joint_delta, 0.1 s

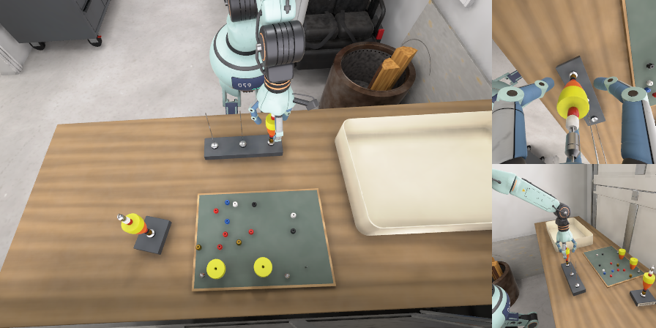R joints -7 10 105 -1 54 62, 430 54 128, 1 0 -100, 58 -81 0, 69, tips 0 -43 147, 37 21 147, -37 21 147. Torso joints 206. Base. Camera 842 -24 689, -46 -1 -89, 5 100 -4

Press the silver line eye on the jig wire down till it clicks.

R500510509500481500501t500500500i499500500m499501500 B500500500
